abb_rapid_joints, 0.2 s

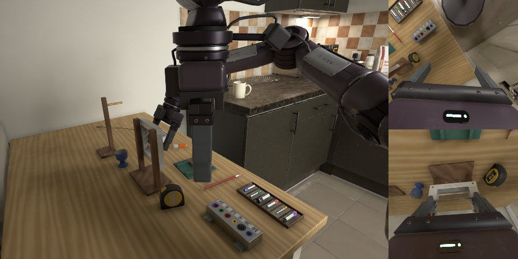R joints -42 124 16 68 -34 48 78, 601 -503 942, 39 32 -86, -62 78 1, 99. L joints 150 -11 -118 71 -77 68 164, 436 -84 1129, 0 0 -100, 0 100 0, 110. Torso joints 626. Camera 431 204 1275, 5 -92 -38, -100 -5 -2
T_ROB_R: MoveAbsJ [-41.8,124.3,16.0,68.0,-33.5,47.7,77.8], vmax, fine, tool0;
T_ROB_R: g_MoveTo 99.5;
T_ROB_L: MoveAbsJ [149.7,-11.1,-118.1,70.8,-76.8,67.7,164.3], vmax, fine, tool0;
T_ROB_L: g_MoveTo 110.0;
Set_torso [626.2];

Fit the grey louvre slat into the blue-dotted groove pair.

T_ROB_R: MoveAbsJ [-41.8,124.3,15.9,68.2,-33.5,47.3,77.8], vmax, fine, tool0;
T_ROB_R: g_MoveTo 110.0;
T_ROB_L: MoveAbsJ [149.7,-11.2,-118.1,70.7,-76.8,67.8,164.2], vmax, fine, tool0;
